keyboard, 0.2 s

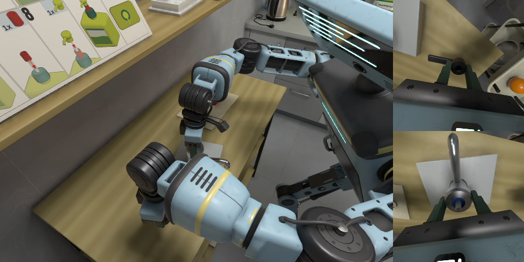R -4 584 493, -1 100 0, -13 0 -99, 58. L -85 567 260, 0 100 0, -14 0 -99, 33. Base. Camera 698, 0 71 70, 100 0 0

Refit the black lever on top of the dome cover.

R> x10 L> x33
